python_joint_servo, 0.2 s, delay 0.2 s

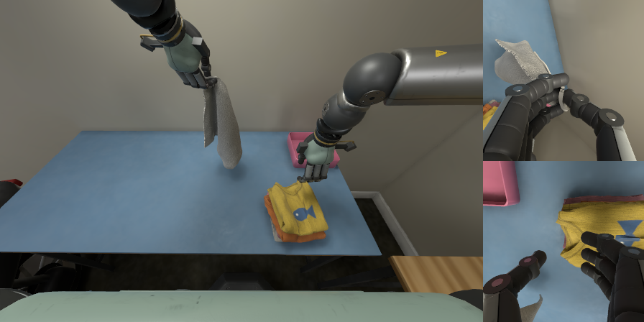R joints 129 45 -118 127 -72 14 -16, 461 -206 189, 14 1 -99, -99 -10 -14, 45, tips 0 -32 145, 23 31 146, 0 31 146, -23 30 146. L joints 137 36 -101 108 -71 8 -32, 593 96 423, 61 -21 -77, 72 -27 64, 0, tips 0 6 143, 23 -3 144, 0 -12 147, -23 -5 145. Torso joints 658. Base. Head 0 49. Camera 133 0 602, 66 0 -75, 0 -100 0
right.servo_j([2.255, 0.778, -2.057, 2.216, -1.259, 0.250, -0.282])
right.gripper.move(0.045)
right.move_thumb(0.000, -0.032, 0.145)
right.move_index(0.023, 0.031, 0.146)
right.move_middle(0.000, 0.031, 0.146)
right.move_ring(-0.023, 0.030, 0.146)
left.servo_j([2.395, 0.625, -1.758, 1.893, -1.231, 0.147, -0.559])
left.gripper.move(0.000)
left.move_thumb(0.000, 0.006, 0.143)
left.move_index(0.023, -0.003, 0.144)
left.move_middle(0.000, -0.012, 0.147)
left.move_ring(-0.023, -0.005, 0.145)
torso.move(0.658)
base.move(0.000, 0.000, 0.000)
head.move(0.002, 0.849)

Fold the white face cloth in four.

right.move_thumb(0.000, -0.031, 0.145)
right.move_index(0.023, 0.030, 0.146)
right.move_middle(0.000, 0.030, 0.146)
left.move_thumb(0.000, -0.004, 0.138)
left.move_middle(0.000, -0.001, 0.143)
left.move_ring(-0.023, -0.003, 0.144)
head.move(0.005, 0.850)
